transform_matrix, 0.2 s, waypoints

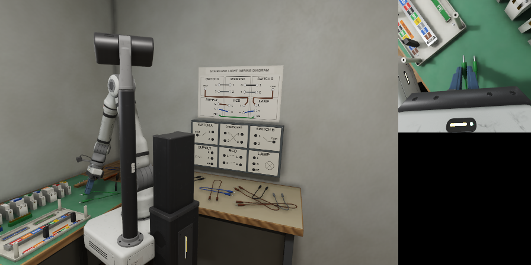R 383 72 66, 1 39 -92, 96 -26 -10, 10. Base. Camera -730 605 556, 61 -78 -16, -79 -62 2
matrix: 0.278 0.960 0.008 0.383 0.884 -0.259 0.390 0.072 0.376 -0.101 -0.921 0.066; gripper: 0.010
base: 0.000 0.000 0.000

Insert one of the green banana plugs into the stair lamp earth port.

matrix: 0.310 0.950 0.031 0.399 0.874 -0.297 0.385 0.069 0.375 -0.092 -0.923 0.106; gripper: 0.000
